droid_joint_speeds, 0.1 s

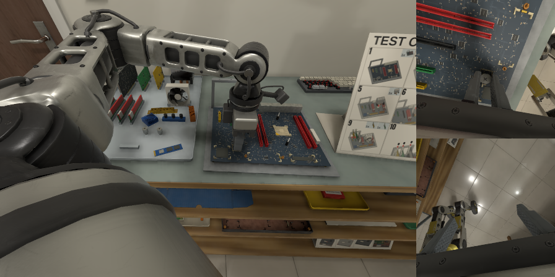R joints 150 -11 116 95 32 82 115, 334 -439 272, 0 0 -100, 0 -100 0, 110. L joints 97 61 -99 120 -88 86 12, 377 238 40, 0 0 -100, -73 -68 0, 18. Torso joints 357. Base. Head 46 45. Camera 96 59 374, 49 51 -70, 72 -69 0

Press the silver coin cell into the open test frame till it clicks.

[0.00, 0.00, 0.00, 0.00, 0.00, 0.00, 0.00, 0.00, -0.05, 0.01, -0.02, 0.01, -0.05, -0.05, 0.00, 0.88, 0.000, 0.000, 0.000, 0.00, 0.00, 0.00]
